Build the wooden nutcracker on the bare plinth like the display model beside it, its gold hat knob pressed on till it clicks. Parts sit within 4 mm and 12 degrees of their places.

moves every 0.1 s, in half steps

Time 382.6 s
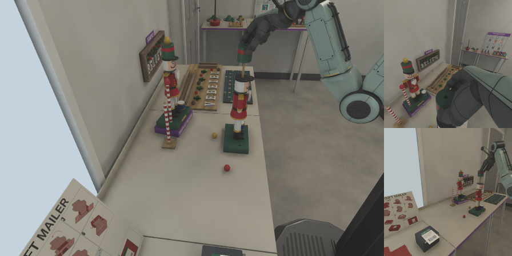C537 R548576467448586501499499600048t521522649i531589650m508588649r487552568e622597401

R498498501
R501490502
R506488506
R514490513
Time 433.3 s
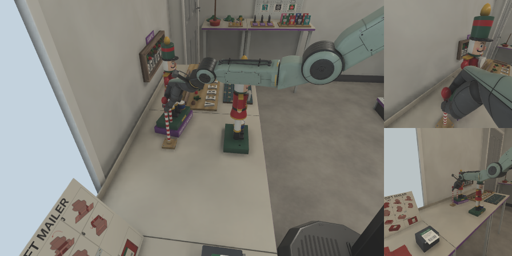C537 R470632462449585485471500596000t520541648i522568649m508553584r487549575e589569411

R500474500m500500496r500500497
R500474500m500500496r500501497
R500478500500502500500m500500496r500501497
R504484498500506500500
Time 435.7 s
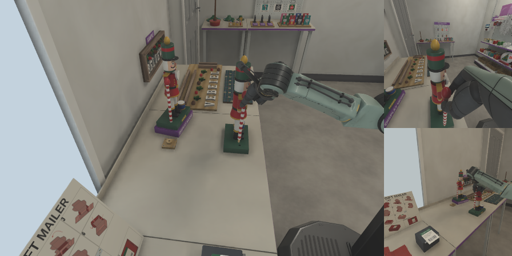C537 R549620444459584536566500575000t520542648i522569649m508554576r487552567e636597386

R522534511499510498500
R507526505
hold
R500502500
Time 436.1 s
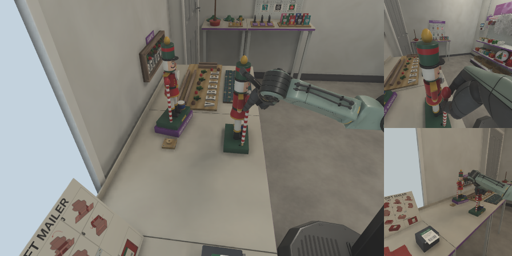C537 R552625445461585537570500572000t520542648i522569649m508554576r487552567e638597387

hold
hold
hold
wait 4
R496500505
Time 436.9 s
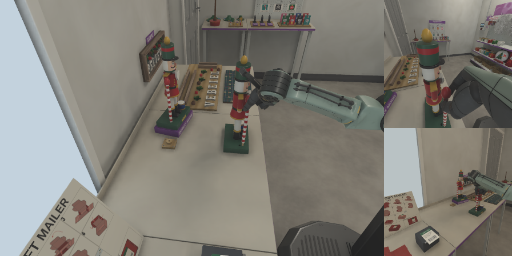C537 R552625445462585537570500572000t520542648i522569649m508554576r487552567e638597387

R491500512499502498500
R487500514
R488502511
R493506508
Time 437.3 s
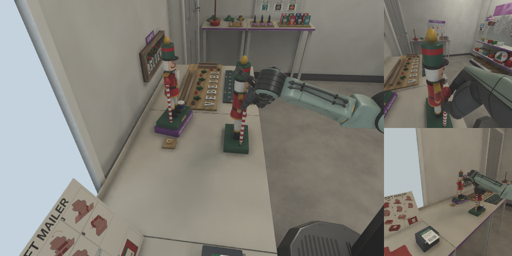C537 R549626448463585537570500571000t520542648i522569649m508554576r487552567e635596387

R499510503
R500510500
R500510500
R500510500
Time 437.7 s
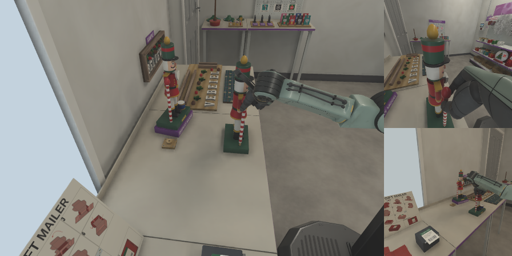C537 R549628448463585537570500571000t520542648i522569649m508554576r487552567e635596388

R500508500
R500504500
hold
hold
hold
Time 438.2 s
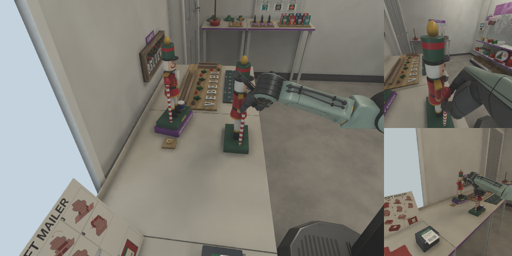C537 R549629448463585537570500571000t520542648i522569649m508554576r487552567e635596388

R500508500
R500516500
R500516500
R500512500
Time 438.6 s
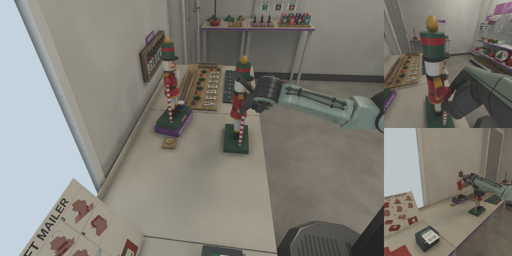C537 R549632448463585537570500571000t520542648i522569649m508554576r487552567e635596387

hold
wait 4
Rt501507498i501494498
Rt500502500i500498500
Rt500499500i500501500
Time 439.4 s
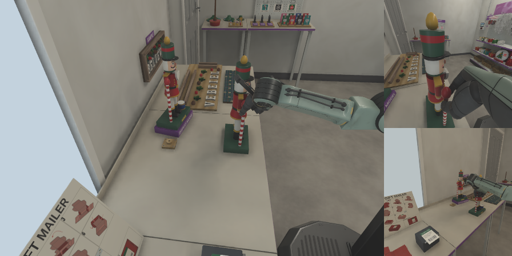C537 R549632448463585537570500571001t520541648i522569650m508554576r487552567e635597387

hold
Rt500499500
Ri500501500
Rt500497500i499503500
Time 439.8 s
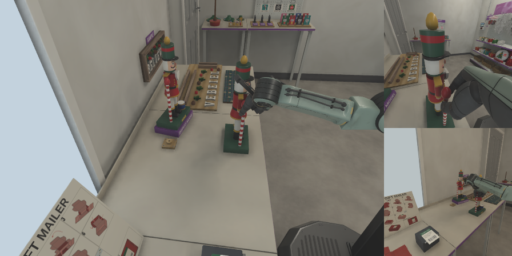C537 R549632448463585537570500571004t520540648i522571650m508554576r487552567e635597387

Rt500496500i499504500
Ri499504500m500500502r500499502
Ri499504500m500498505r500497507
Rt500499500m500497506r500497508
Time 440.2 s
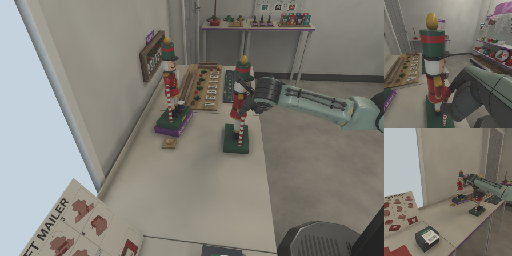C537 R549632448463585537570500571009t520536648i521576650m508552580r487550572e635597387

Rm500497506r500498508
R501498497i500501500m500501508r500499505
R510496490t500499500m500502505r500500503
R521494480m500502504
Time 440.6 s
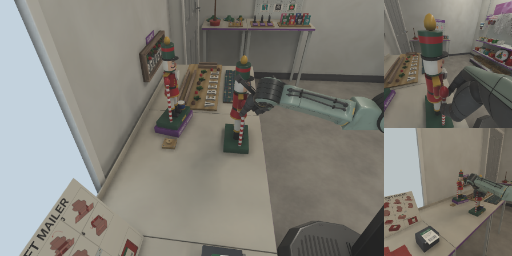C537 R550632447463585537570500571011t520535648i521578650m508552588r487549579e636597387

R532492462r500500501
R541494446
R543498440m500500501
R537500443
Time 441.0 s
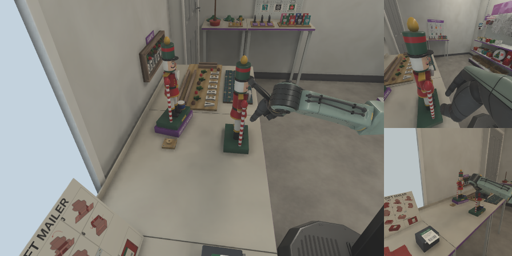C537 R559631435462585537570500571011t520535648i521578650m508552589r487548579e645598385

R529500457
R519502472
hold
hold
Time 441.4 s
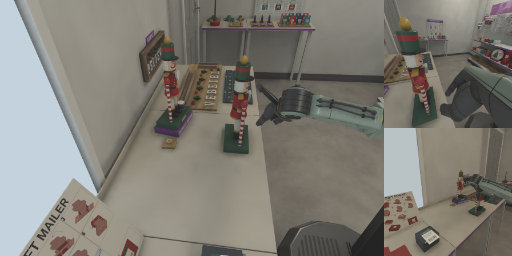C537 R562631430462585537570500571011t520535648i521578650m508552589r487548579e649598384

R500500500
hold
hold
hold
